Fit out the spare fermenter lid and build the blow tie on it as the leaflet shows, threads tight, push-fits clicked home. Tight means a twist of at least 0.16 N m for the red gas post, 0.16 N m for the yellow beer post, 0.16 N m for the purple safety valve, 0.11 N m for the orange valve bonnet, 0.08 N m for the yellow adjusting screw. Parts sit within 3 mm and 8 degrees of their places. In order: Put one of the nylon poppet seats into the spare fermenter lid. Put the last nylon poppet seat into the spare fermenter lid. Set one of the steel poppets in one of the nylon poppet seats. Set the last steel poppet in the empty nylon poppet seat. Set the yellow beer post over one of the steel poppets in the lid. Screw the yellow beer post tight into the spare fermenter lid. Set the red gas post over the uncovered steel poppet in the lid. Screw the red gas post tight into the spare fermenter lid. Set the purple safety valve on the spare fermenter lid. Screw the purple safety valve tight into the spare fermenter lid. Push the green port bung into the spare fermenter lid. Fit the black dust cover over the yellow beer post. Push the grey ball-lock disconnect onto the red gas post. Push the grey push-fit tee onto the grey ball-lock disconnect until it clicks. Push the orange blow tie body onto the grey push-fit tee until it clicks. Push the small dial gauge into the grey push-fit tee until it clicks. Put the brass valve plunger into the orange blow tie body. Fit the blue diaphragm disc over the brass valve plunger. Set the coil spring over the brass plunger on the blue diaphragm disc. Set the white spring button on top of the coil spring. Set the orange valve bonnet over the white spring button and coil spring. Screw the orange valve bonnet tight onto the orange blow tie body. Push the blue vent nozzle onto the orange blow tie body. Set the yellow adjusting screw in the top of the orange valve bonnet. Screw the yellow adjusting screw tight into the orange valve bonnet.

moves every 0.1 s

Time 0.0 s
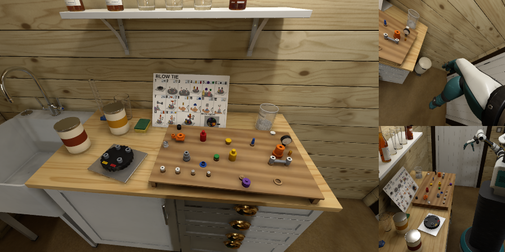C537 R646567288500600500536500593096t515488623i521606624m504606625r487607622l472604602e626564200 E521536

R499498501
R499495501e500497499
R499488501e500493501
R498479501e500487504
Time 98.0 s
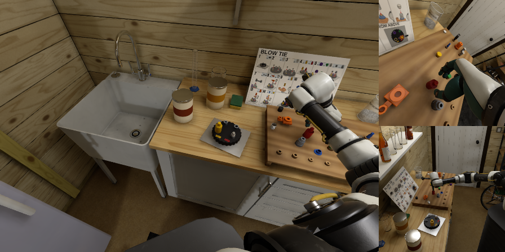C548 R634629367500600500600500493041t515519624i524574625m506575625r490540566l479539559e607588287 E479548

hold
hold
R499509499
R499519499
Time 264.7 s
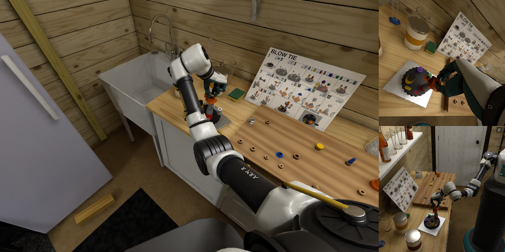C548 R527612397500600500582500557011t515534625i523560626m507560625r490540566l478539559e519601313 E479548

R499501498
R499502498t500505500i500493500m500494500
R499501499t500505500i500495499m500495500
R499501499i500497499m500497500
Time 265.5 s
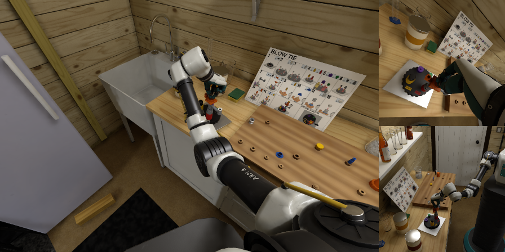C548 R527614398500600501582500557000t515543624i523550625m506550625r491540564l479539558e520602313 E479548

R499514498r500500497l501501498
R499518498l500500498
R499521497r500500497l500500498
R499523497i498489496l500500498
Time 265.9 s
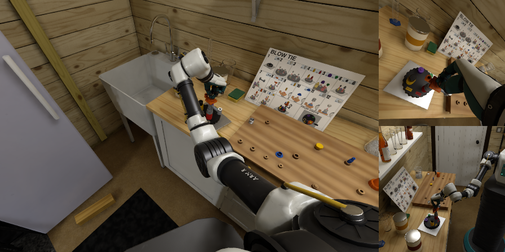C548 R527615399500600503582499557000t514544623i523550625m506550624r491540560l479540555e520603313 E479548

Ri498490496r500500497l500501498
R499516498l500501498
R499505498
R499494498r499501499l500501498
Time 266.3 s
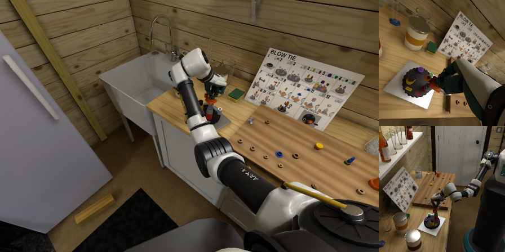C548 R527615399500600502582499557000t515544623i523549625m506550624r491540558l479541552e520602313 E479548

R499483498
R499478497r500501499
R498484496r500502499
hold
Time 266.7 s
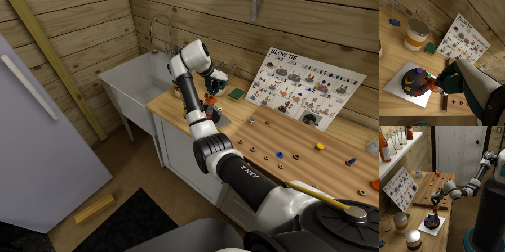C548 R527609397500600500582500557000t515544623i523550625m506550624r490541557l478542551e519600314 E479548

hold
R500498500
hold
Rt501510496i499494498m500496498r500501498l500501498
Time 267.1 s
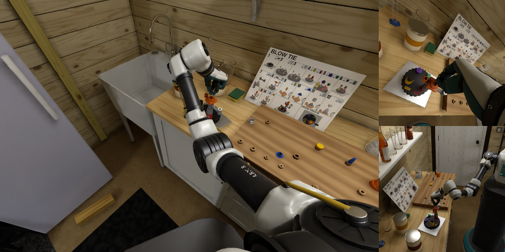C548 R527609397500600500582500557000t515544623i523550625m506550624r490542556l478542551e519599314 E479548

Rt500501499i500499499m500501500
Rt500500499i500499499r499500500l500500501
Rr500499503l501499503
Ri500499500r500499504l501498504 B500498495
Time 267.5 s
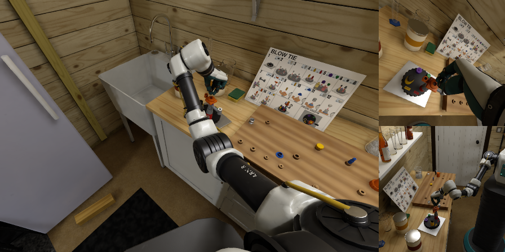C548 R527609397500600500582500557000t515542623i524550625m506551625r490542556l478542551e519599314 E479548

Rr500499503 B499495485
Rt500502500r500499502l500499502 B498492473
B497489462
Rr500500501 B496486453
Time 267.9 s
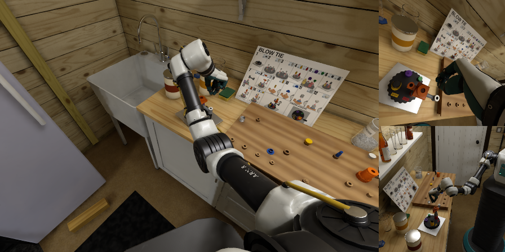C548 R528609397500600500582500557000t515542623i524551626m506551625r490541560l478540554e520600314 E479548

Rt500503499i499498499 B495483443
B494481435
B494479429
Rm500499500 B493477424
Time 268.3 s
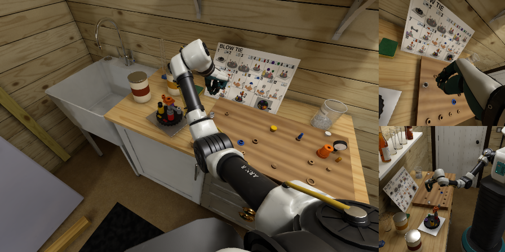C548 R528609397500600500582500557000t515543623i524551625m506551625r490541560l478540554e519600314 E479548

B493476421
B493476419
B493476418
B493477419
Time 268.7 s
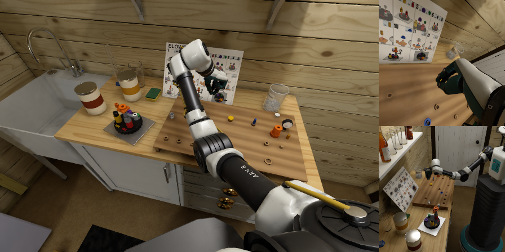C548 R527609397500600500582500557000t515543623i524551625m506551625r490541560l478540554e519600314 E479548

B493478424
B493479427
B494480433
B495483442
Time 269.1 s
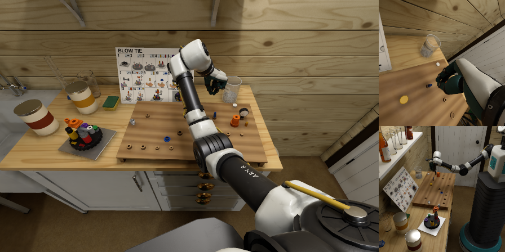C548 R527609397500600500582500557000t515543623i524551625m506551625r490541560l478540554e518599314 E479548

B496485451
B497488460
B498491470
B499495481
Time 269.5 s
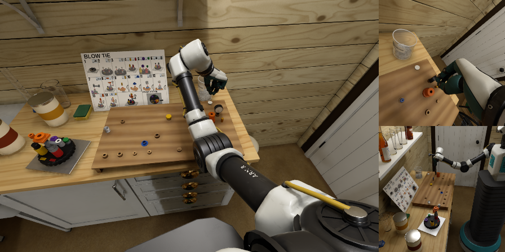C548 R527609397500600500582501557000t515543623i524551625m506551625r490541560l478540554e518599314 E479548

hold
hold
hold
hold
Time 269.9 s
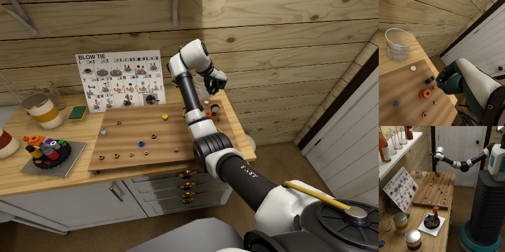C548 R527609397500600500582500557000t515543623i524551625m506551625r490541560l478540554e519599314 E479548

hold
hold
hold
hold
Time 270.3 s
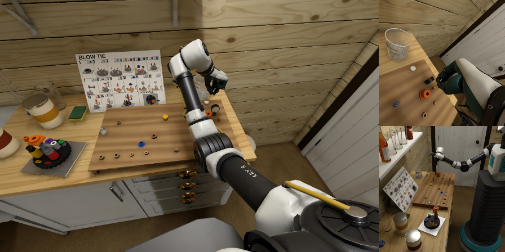C548 R527609397500600500582500557000t515543623i524551625m506551625r490541560l478540554e519599314 E479548

hold
R500500499500496500500t501503500l501500501
R502503500500492500500t500498500i500503500m500504500r500500502l501500502
R503506500500487500500t500488501i500512501m501512501l501499503
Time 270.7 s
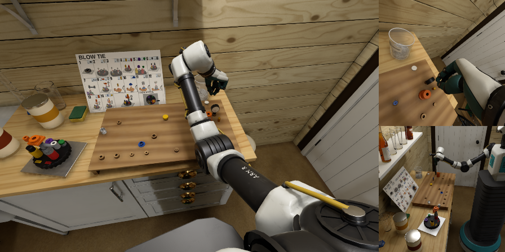C548 R528610398500600499578501563000t515542623i524553625m506553625r490541561l479540556e520601313 E479548

R503508501500483500500t500482501i501515500m500517500r500500502l500499504
R504508501501481500500t500484501i500515500m500514500r500500502
R504509501501481500500r500500502
R504509501500481500500r500500502l500500501
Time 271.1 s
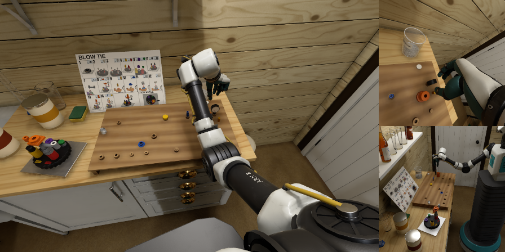C548 R529615399500600500558500581030t515524625i524569626m506570625r490541564l479539559e525606311 E479548

R503509501500481500500
R503508501500481500500r500499501
R503508501501481500500r500499501
R504508502501481500500
